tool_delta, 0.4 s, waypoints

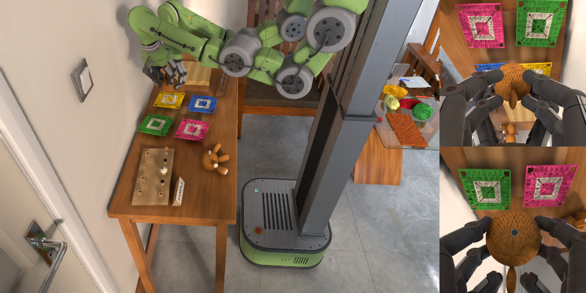R -182 660 1015, -7 92 -40, 98 -2 -22, 46, tips 19 -30 145, 18 32 145, -18 32 146, -18 -30 145. L -192 615 987, 13 95 28, -96 5 27, 21, tips 18 19 147, 18 -19 146, -18 -19 147, -18 19 147. Base. Camera 1643, 1 70 72, 100 -2 0

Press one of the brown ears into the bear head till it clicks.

R500500500500500500485t499545475i503440455m503439459r503558462 L501499481501499500499t500500500i500500500m500500499r500500500 B500500500
